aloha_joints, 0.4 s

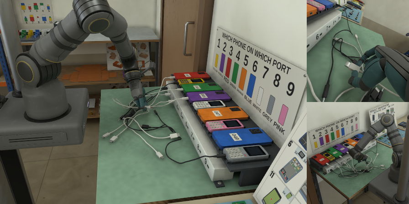R joints 32 47 66 127 101 -88 13, 395 28 46, 36 -9 -93, -24 -97 0, 5, tips 15 26 90, 16 50 92, 5 38 53. Torso joints 565. Base. Camera 297 -776 502, 14 88 -46, 99 -15 1
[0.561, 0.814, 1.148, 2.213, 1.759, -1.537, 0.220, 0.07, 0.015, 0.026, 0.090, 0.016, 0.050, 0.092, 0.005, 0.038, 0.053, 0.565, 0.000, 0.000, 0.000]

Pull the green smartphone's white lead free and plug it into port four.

[0.565, 0.866, 1.038, 2.129, 1.518, -1.401, -0.016, 0.00, 0.016, 0.038, 0.084, 0.018, 0.038, 0.085, 0.005, 0.038, 0.053, 0.565, 0.000, 0.000, 0.000]
